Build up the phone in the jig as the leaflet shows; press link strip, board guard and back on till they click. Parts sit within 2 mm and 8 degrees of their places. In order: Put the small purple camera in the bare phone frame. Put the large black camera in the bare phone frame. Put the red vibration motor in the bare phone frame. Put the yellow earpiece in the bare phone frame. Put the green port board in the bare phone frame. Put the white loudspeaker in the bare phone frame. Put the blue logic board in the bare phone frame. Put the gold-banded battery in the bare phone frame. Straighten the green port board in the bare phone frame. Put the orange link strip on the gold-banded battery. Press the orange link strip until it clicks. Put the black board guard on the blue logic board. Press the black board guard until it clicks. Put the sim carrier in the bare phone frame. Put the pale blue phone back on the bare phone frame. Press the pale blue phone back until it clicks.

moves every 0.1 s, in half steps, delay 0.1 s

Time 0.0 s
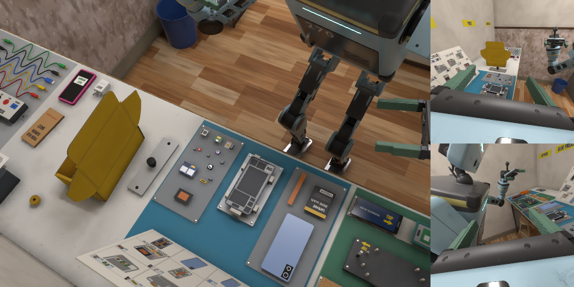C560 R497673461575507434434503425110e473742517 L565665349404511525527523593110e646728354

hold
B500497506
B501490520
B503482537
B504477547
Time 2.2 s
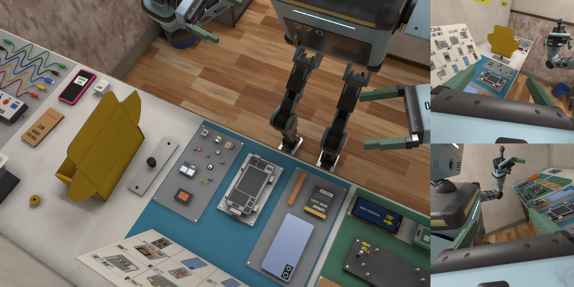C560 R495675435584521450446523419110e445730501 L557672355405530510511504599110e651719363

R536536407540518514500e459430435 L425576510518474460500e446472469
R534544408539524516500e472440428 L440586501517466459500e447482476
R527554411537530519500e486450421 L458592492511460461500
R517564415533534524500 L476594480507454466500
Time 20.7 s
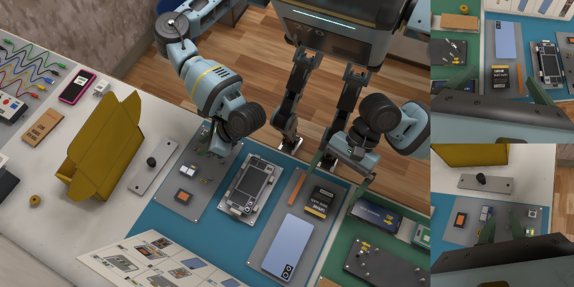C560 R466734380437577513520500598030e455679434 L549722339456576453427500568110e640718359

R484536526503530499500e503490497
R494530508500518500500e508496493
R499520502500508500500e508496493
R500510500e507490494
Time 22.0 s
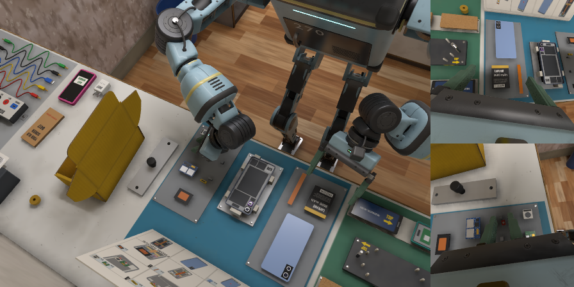C560 R463743385442577527541499591024e457675432 L549722339456576453427500568110e640718359

R502510501500500500500
R500506500500500500497
hold
hold
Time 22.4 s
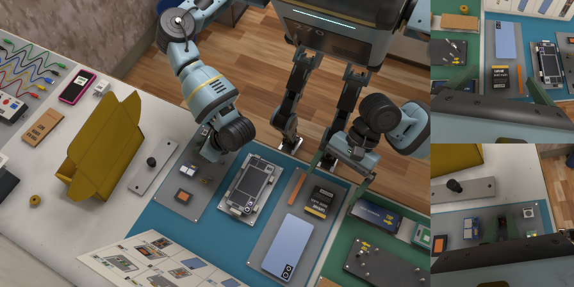C560 R463744385442577528542499591018e458675432 L549722339456576453427500568110e640718359

R500502500
hold
hold
hold
R500500500500500500497
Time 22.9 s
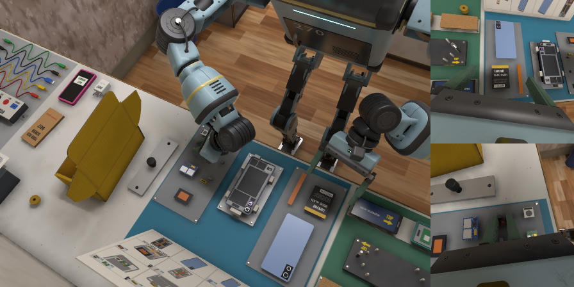C560 R463745385442577528542499591018e458675432 L549722339456576453427500568110e640718359

R500500500500500500496
hold
R500500500500500500497
hold
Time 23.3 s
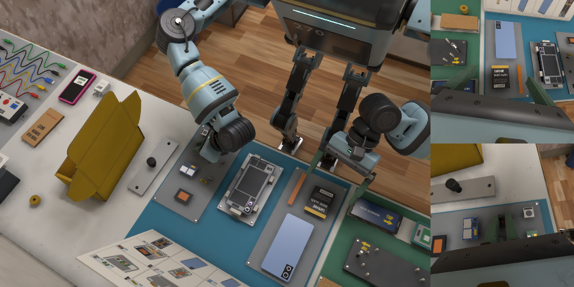C560 R463745385442577528542499591011e458675432 L549722339456576453427500568110e640718359

R500500500500500500497
hold
hold
R500494500500496500500
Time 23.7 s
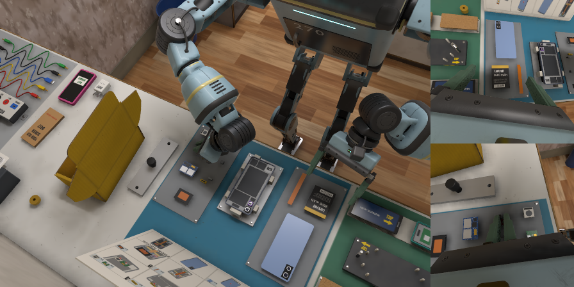C560 R463745385442577528542499591008e458675432 L549722339456576453427500568110e640718359

R500480500500488500500
R499470497500478500500
R501466494500464500500
R508466488500452500500
